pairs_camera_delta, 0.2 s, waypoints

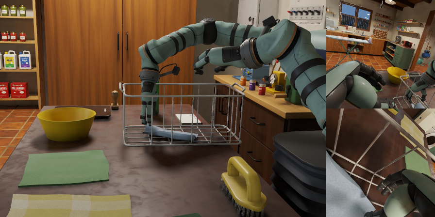R -38 29 1153, 4 88 48, -25 47 -84, 44, tips 13 11 104, 18 68 106, 3 68 105. L 110 -95 868, -22 30 93, 98 6 21, 28, tips 13 -19 105, 18 -59 105, 3 -60 105. Camera 370, 2 -97 -24

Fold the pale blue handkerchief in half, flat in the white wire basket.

R: position x=+4 y=-20 z=+5 rotation rx=-0.7 ry=+5.9 rz=+1.5 grip=+1 thumb thumb_x=+0 thumb_y=+0 thumb_z=+0 index index_x=+0 index_y=+0 index_z=+0 middle middle_x=+0 middle_y=+0 middle_z=+0 | L: position x=+0 y=+0 z=+0 rotation rx=+0.0 ry=-0.1 rz=-0.1 grip=+1 thumb thumb_x=+0 thumb_y=+0 thumb_z=+0 index index_x=+0 index_y=+0 index_z=+0 middle middle_x=+0 middle_y=+0 middle_z=+0
